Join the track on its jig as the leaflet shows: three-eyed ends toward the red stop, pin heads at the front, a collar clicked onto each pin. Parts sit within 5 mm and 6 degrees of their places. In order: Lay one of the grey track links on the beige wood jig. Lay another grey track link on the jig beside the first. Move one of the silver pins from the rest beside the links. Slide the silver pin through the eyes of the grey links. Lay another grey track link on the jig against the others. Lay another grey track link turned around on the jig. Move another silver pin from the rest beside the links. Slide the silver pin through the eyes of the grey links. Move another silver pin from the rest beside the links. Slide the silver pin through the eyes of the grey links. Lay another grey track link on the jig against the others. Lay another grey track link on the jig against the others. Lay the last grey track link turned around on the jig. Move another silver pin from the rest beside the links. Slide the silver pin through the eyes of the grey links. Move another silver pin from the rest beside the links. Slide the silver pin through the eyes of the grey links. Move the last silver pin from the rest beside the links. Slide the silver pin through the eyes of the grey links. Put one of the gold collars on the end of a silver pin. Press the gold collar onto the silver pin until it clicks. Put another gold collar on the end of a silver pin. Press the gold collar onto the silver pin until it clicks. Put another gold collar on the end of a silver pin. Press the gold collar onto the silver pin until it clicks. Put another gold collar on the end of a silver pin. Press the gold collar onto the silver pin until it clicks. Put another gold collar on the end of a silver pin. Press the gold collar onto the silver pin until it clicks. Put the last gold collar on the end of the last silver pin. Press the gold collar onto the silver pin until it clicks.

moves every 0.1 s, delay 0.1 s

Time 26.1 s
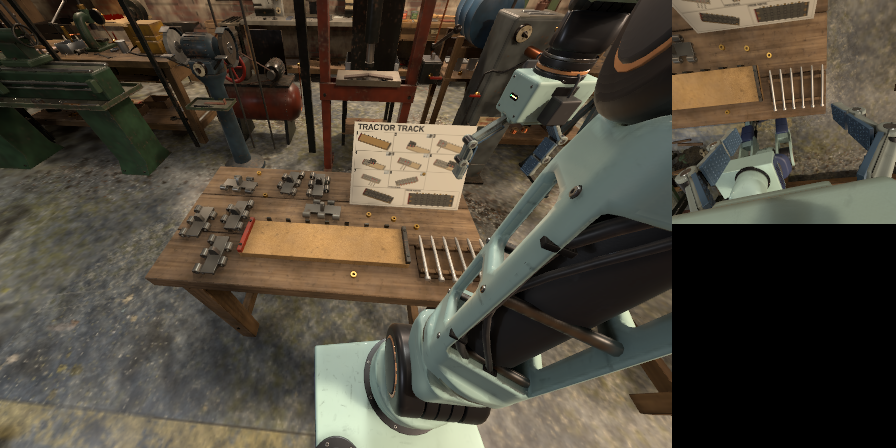C550 R580574346500600500600500508138e535501270

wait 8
Re496500502
hold
hold
hold
Re495500503
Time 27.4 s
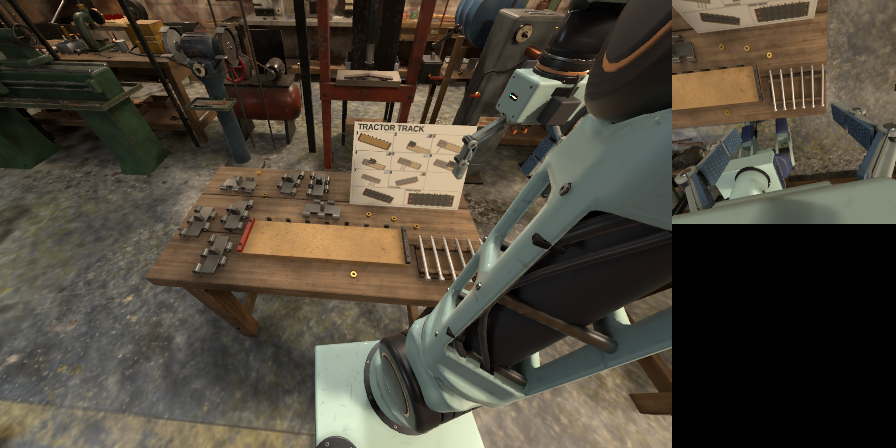C550 R580574346500600500600500508138e534501271

hold
Re492500504
Re490501506
R500500500500500500460e488501508
R494501500500499500460e502499495
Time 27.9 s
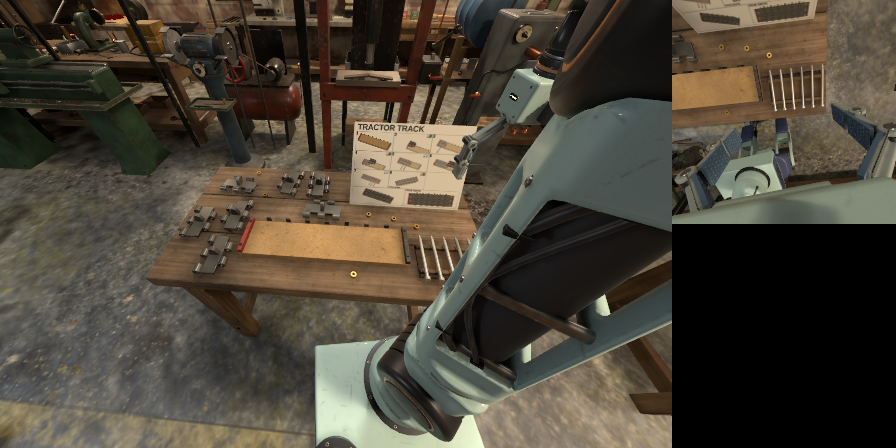C550 R580574346500600501600500508138e529501274

R485504499500497500460e535499471
R481507499500495500460e548501466
R474510501500493500460e535503476
R460514502500491500460e520503484
R451516501500489500460e512502488
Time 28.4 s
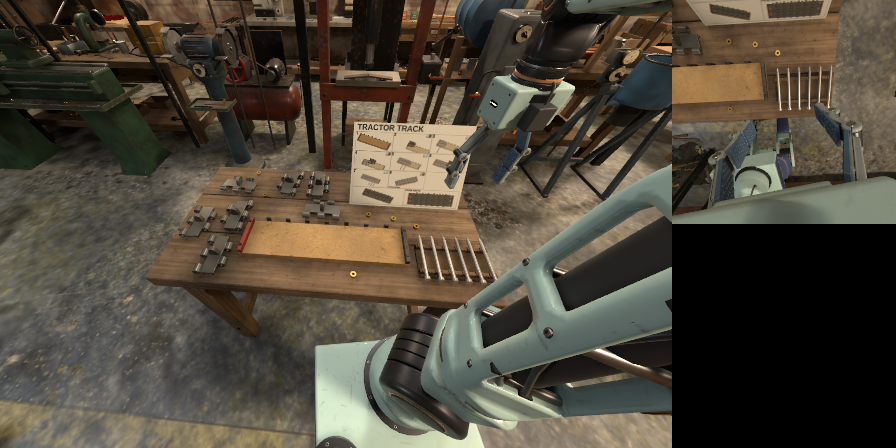C550 R569578346500600500599500517083e546501261

R450516500500488500464e507501494
R449517501500488501500e503501499
R449518501500488501500e498500503
R449518501500488501500e494499506
R449518501500488501500
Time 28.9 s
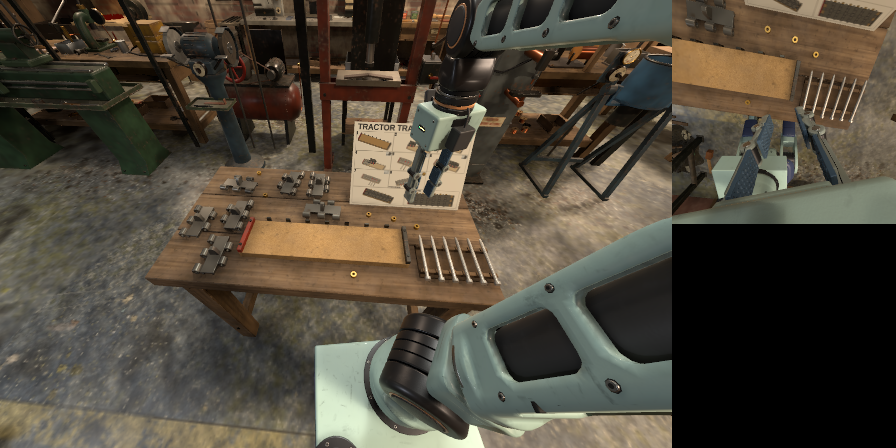C550 R541588347501600500592499539040e546501261

R449517501500489501500
R450517501500489501500
R449518501500488501500
R449517501500488501500
R449517501500488501500
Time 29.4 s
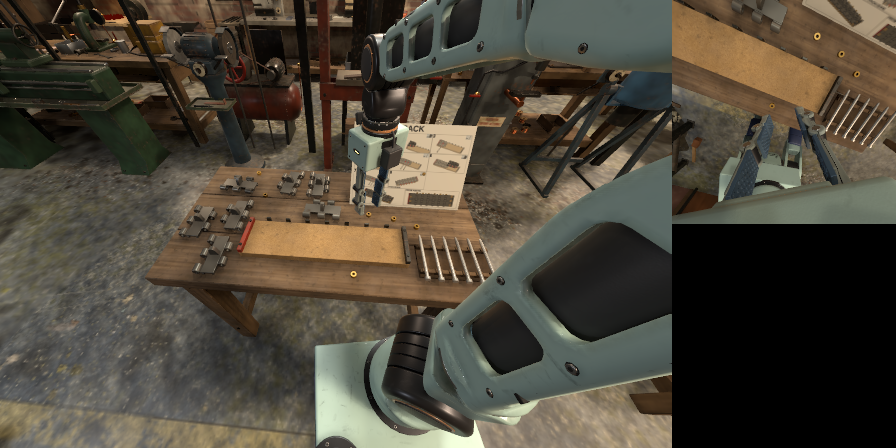C550 R513598347501600500581499558040e533500268

R449517501500488501500
R449517502501488501500
R449518502501488501500
R450517501500489501500
R450517502500489501500
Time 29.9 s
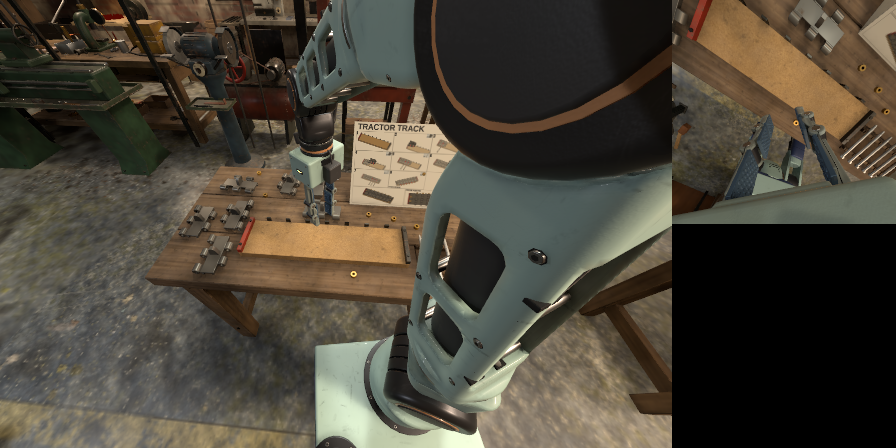C550 R484608348501600500566499575040e513503274

R449518502500488501500
R450517502500488501500e463513509
R449517502500488501500
R449517501501488501500
R449518502501488501500
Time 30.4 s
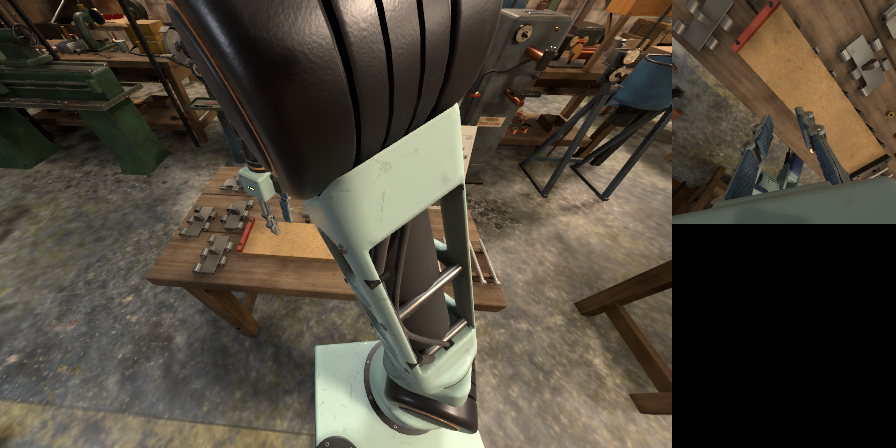C550 R456617349501600500547500588040e492511280

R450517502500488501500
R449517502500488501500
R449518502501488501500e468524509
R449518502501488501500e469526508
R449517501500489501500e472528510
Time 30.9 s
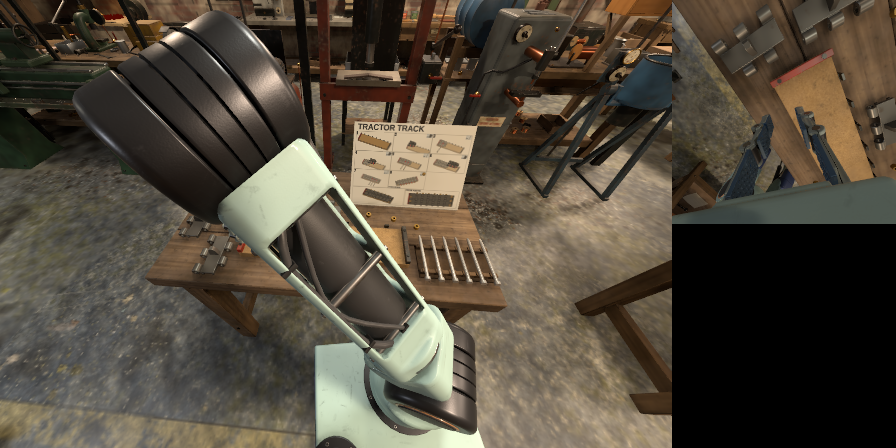C550 R428627349501600500526500597040e474524286

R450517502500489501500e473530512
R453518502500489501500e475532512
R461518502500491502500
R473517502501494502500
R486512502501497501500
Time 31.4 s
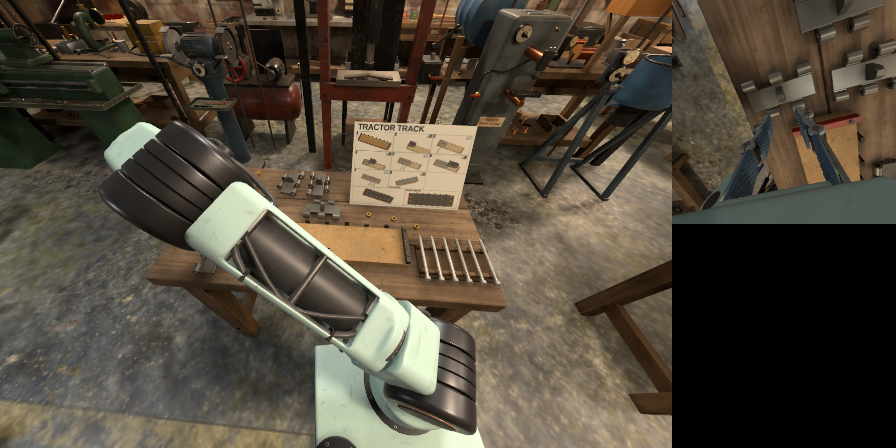C550 R403637350501600499507501600040e462540292

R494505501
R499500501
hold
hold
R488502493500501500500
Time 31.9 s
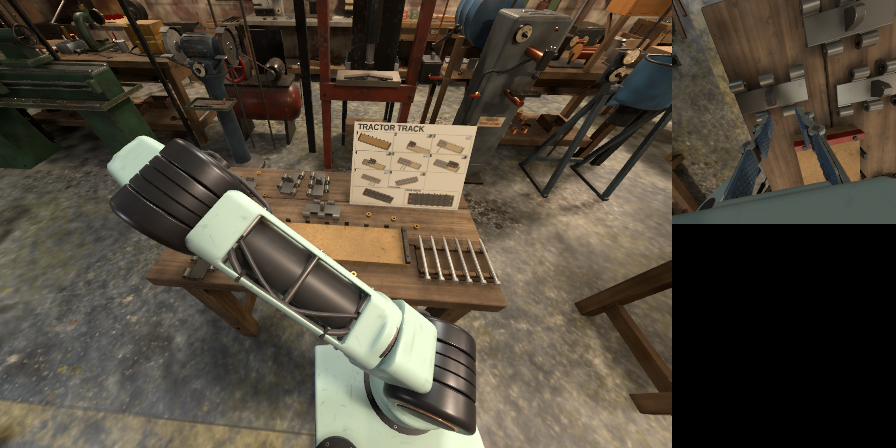C550 R400640350500600500505500600040e461542293

R477506488500502500500
R480516489
R491523495
R498522500500501501500
R499518500
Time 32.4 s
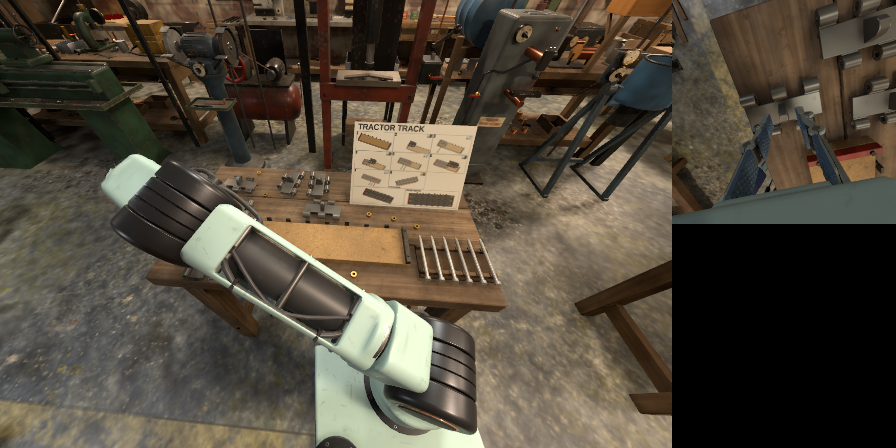C550 R393647346500600500507500600040e456549292

R500510500
hold
hold
R500500500500500500460
hold
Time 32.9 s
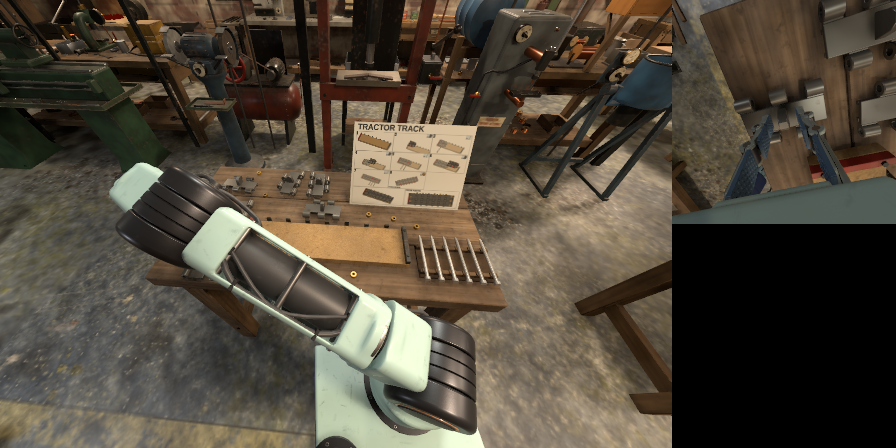C550 R393651346500600500507500600040e456550293

hold
hold
hold
hold
hold
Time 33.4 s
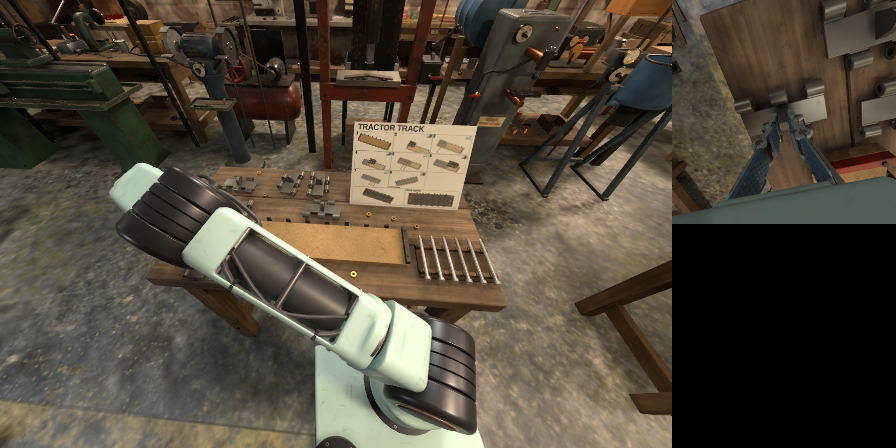C550 R393651346500600500507500600014e456550293

hold
R501484500
R503469502
R513456507e512476495
R528455513
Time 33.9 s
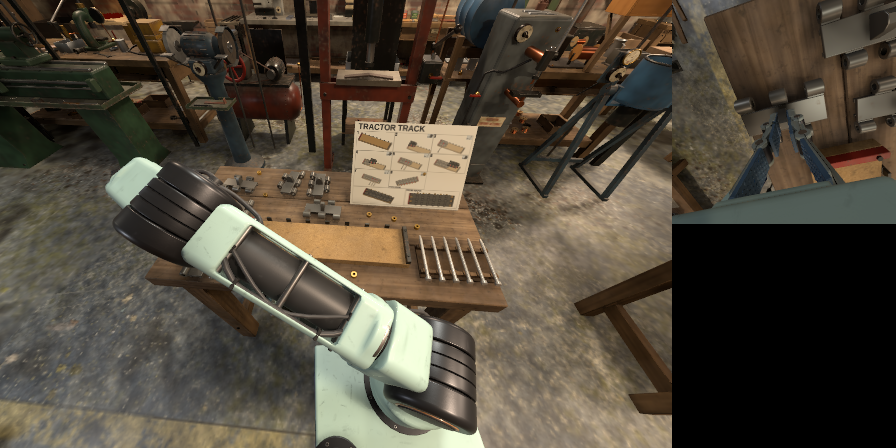C550 R395643346500600500507500600014e459544292

R540469517
R548485520
R550495521
R550495522
R549495521e518486506
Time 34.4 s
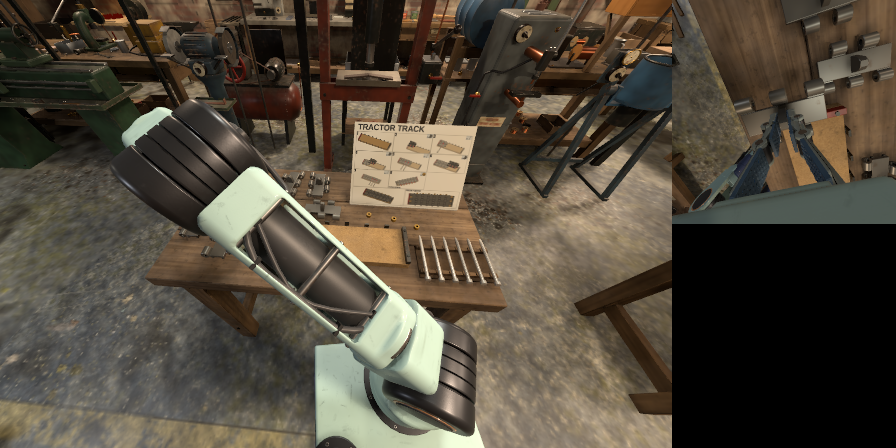C550 R418634357499600500507500600014e472530294

R547497519
R535501514
R523503510
R510502504
hold
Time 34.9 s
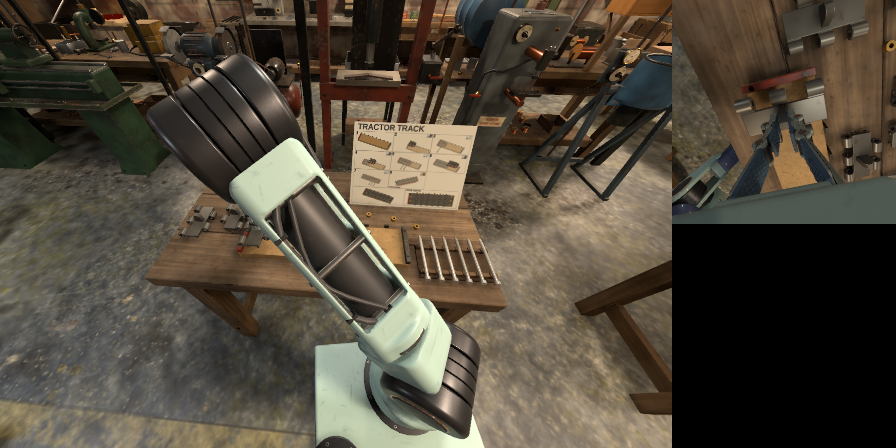C550 R438635365500600500507500600014e478526297

R500497499
hold
hold
R498502499
R496508499500500501500
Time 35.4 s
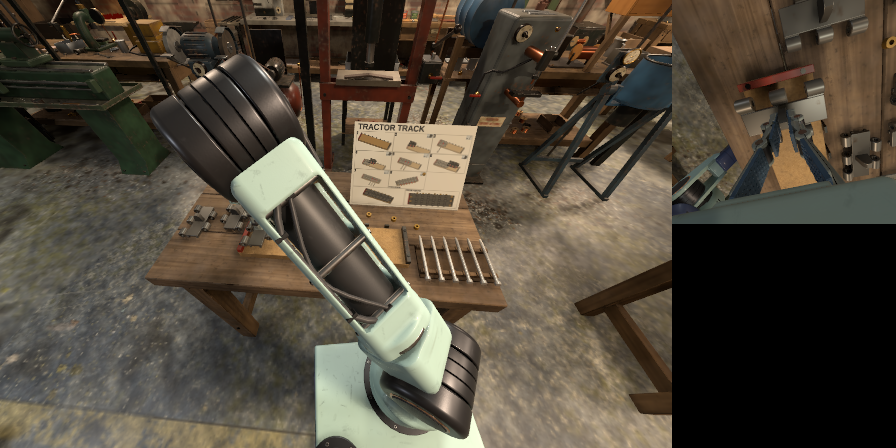C550 R437636365500600500507500600014e477527297

R497512499
R500511499
R501510499
R501509500
R501504500
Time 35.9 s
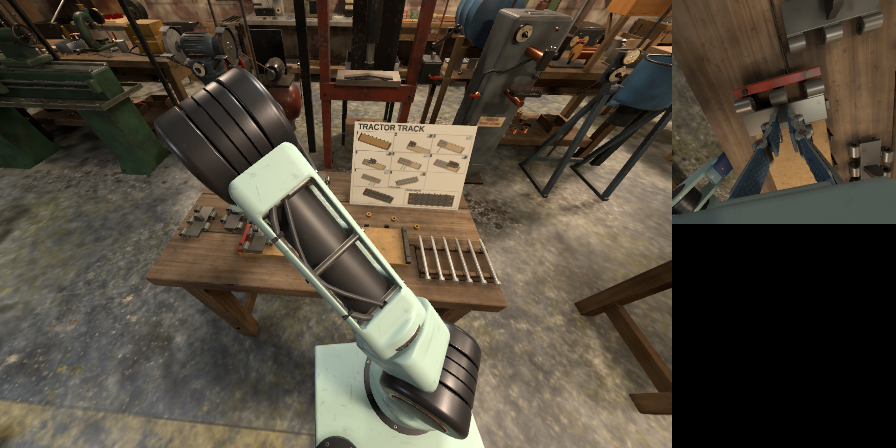C550 R437644365499600500507500600014e475530299

R500498500
hold
hold
R500500499501500500516
hold
hold
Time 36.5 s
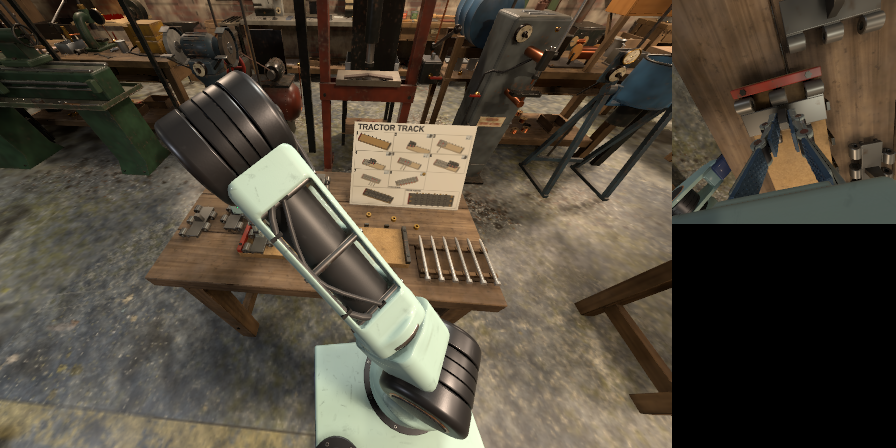C550 R436644365499600501507499600027e475530299

hold
R501495500
R500485500
R500475500
R500470500
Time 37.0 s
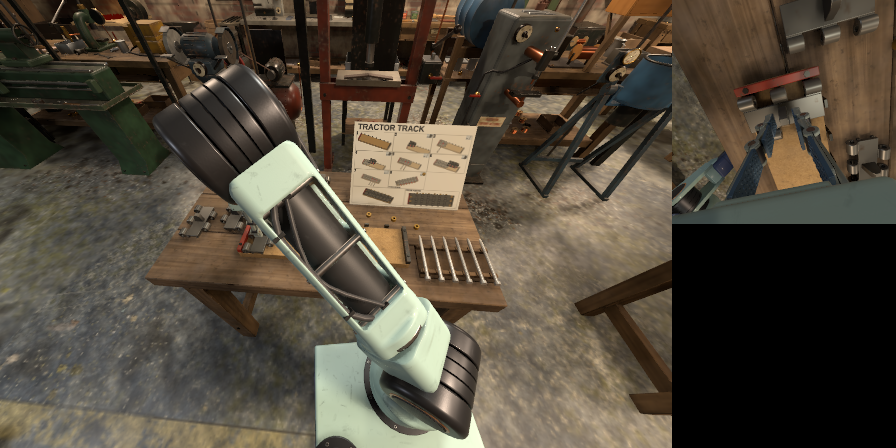C550 R437638365499600501507499600030e477527298

R500471500
R500478500499500500500e503495495
R500487500
hold
hold
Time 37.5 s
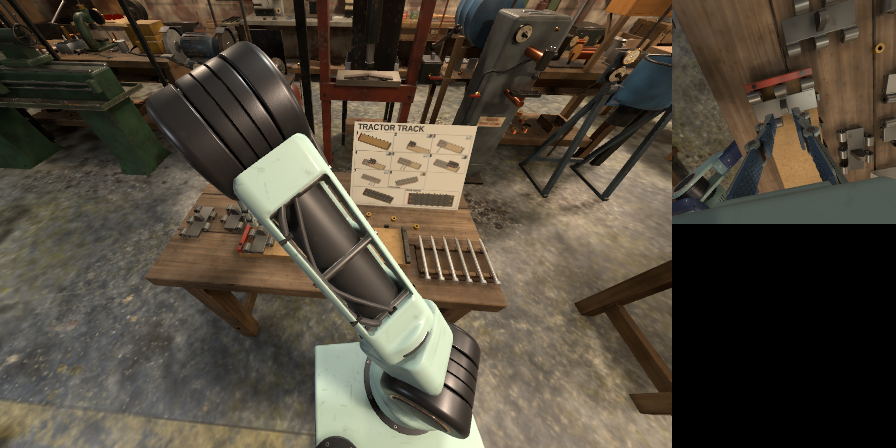C550 R437628365499600500507500600030e479524295

hold
R500500500 B503502500
B510509500
B517517500
B521520500
B518517501
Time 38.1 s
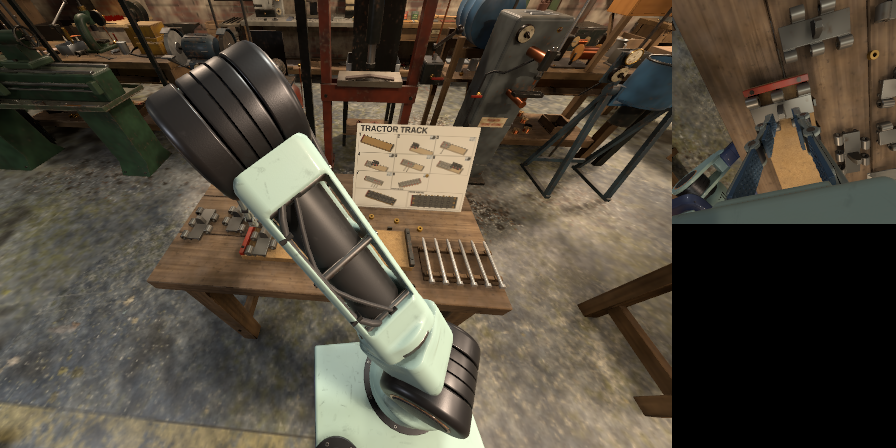C550 R437628365499600500507500600030e478524296

B510509501
hold
hold
hold
hold
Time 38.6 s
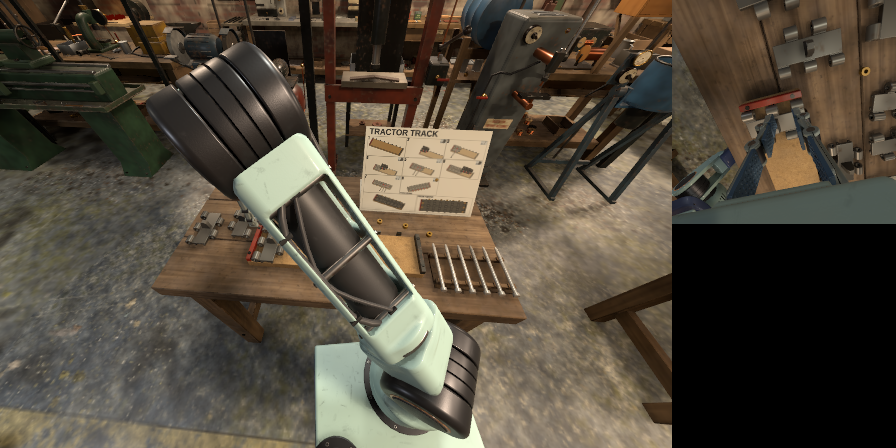C550 R437628365499600500507500600030e479524295

hold
R510501511500500500510
R520503524
R529505534
R532505538500501500500
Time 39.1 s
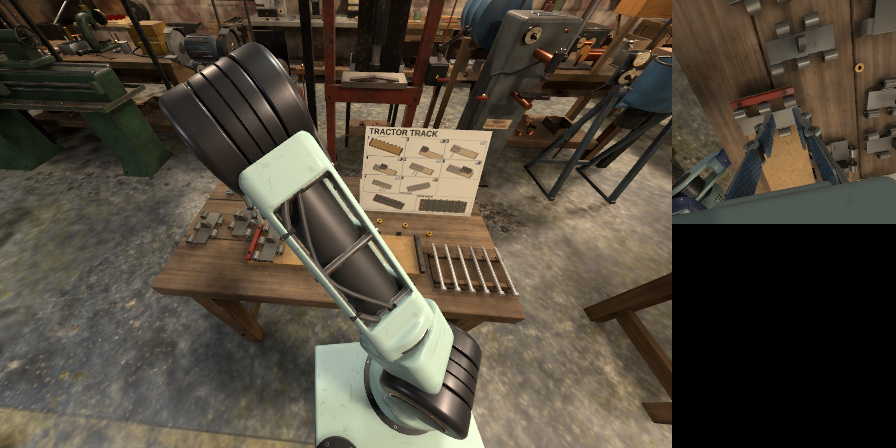C550 R443629372499600500507500600040e481526301

R535505541
R535505541
R535505542
R534505541e509518527
R535505541500501500500
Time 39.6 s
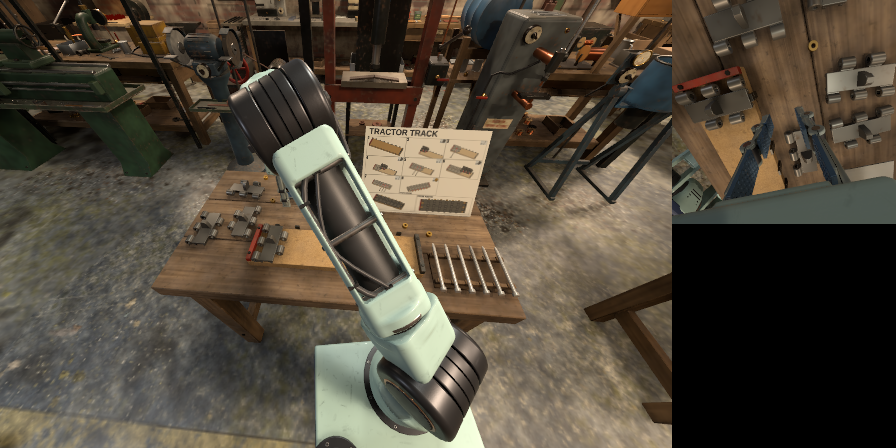C550 R462632394499600499508501600040e487534317

R535505541
R536506541501501500500
R535506541
R534506540
R532508537
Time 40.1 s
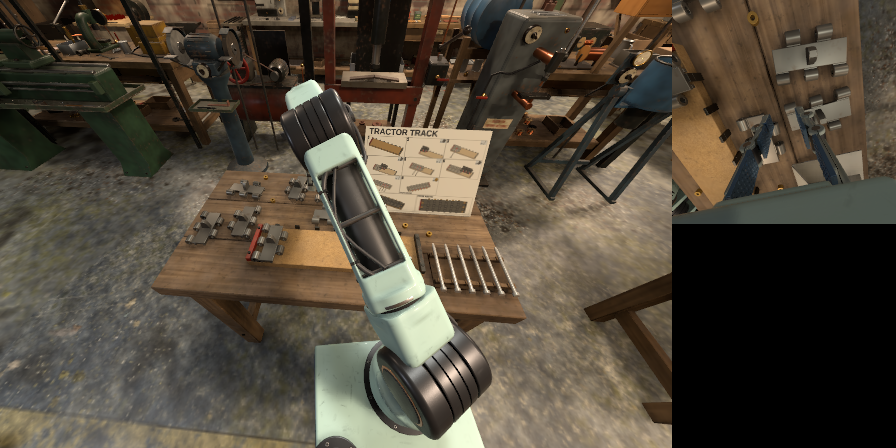C550 R481634417500600499510501600040e497549334

R524510528
R515511519501501500500
R506507509
hold
hold
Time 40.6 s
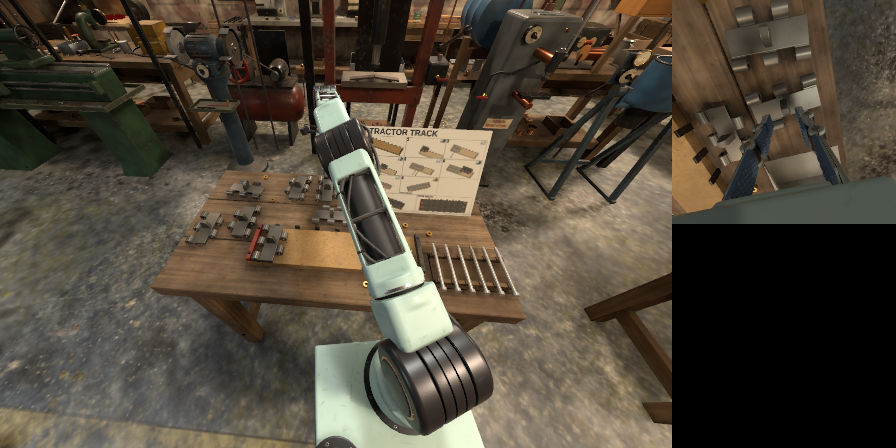C550 R491639428500600500510500599040e503559341

hold
hold
R499510502500498500500
R499519503500496499500
R499522503500497499500
